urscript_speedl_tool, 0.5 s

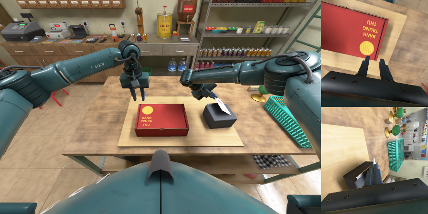R 291 388 452, 81 58 7, 58 -81 6, 0. L -102 347 394, 2 100 1, -100 2 -1, 28. Base. Head 0 46. Camera 514, 0 72 69, 100 0 0

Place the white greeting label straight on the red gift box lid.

speedl(in_tool([0.016, 0.070, -0.052, 0.00, 0.02, -0.01]), a=5) # right
rq_move(255) # right
speedl(in_tool([0.000, 0.000, 0.000, 0.00, 0.00, 0.00]), a=5) # left
rq_move(189) # left
set_base([0.000, 0.000, 0.000])
set_head([0.00, 0.00])
